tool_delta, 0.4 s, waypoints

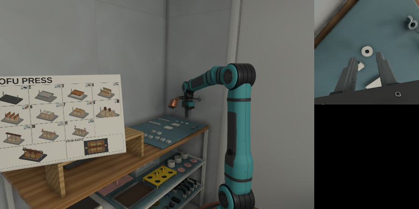R 231 426 1473, 0 100 0, 35 0 -94, 33. Base. Camera 489, 0 22 98, 100 -1 0

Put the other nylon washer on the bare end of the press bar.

R499501539 B500500500
